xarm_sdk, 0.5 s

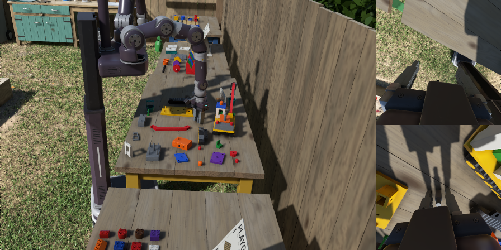R 425 -160 818, -1 0 -100, 45 -89 -1, 34. L 209 515 1070, 0 0 -100, 0 -100 0, 94. Base. Camera -118 -1798 1677, 25 85 -46, 96 -26 4
right.set_servo_cartesian([425.1, -160.1, 817.9, -179.7, 0.5, 26.6])
right.set_gripper_position(304)
left.set_servo_cartesian([208.8, 515.3, 1070.0, 179.9, 0.1, 0.0])
left.set_gripper_position(850)
base.move(0.0, 0.0, 0.0)

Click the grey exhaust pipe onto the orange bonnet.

right.set_servo_cartesian([425.0, -160.7, 817.2, -179.7, 0.4, 26.6])
right.set_gripper_position(0)
left.set_servo_cartesian([209.0, 515.4, 1070.0, 179.9, 0.1, 0.0])
base.move(0.1, 0.0, 0.0)
